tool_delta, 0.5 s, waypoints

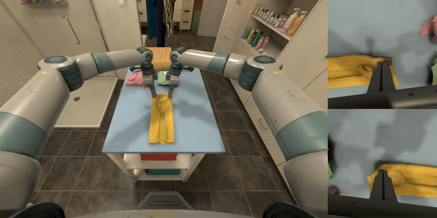R 37 561 580, -14 99 -4, 0 -4 -100, 2. L -60 559 580, 14 99 -4, 0 4 100, 2. Base. Head 0 50. Camera 636, 0 77 64, 100 0 0

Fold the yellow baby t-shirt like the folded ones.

R491547444496500501498 L493453444504500500498 B500500500 E499500
